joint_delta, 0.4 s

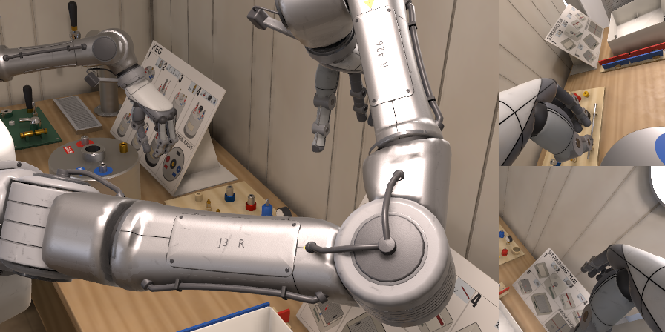R joints 60 86 -15 113 -94 98 -139, 499 -332 538, 0 0 -100, 100 0 0, 104, tips 9 -10 133, 25 112 135, 7 113 135, -11 113 131. L joints 50 59 -42 101 94 -69 -31, 646 255 235, -2 4 -100, -29 96 4, 11, tips 16 -37 133, 25 -65 135, 6 -65 134, -11 -43 71. Torso joints 777. Base. Camera -278 -866 980, 65 59 -48, 68 -73 3

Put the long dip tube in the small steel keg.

R499500501500501499500500 L507386416470215568864506t500504501i501498501m500498501r500500501 B500500500
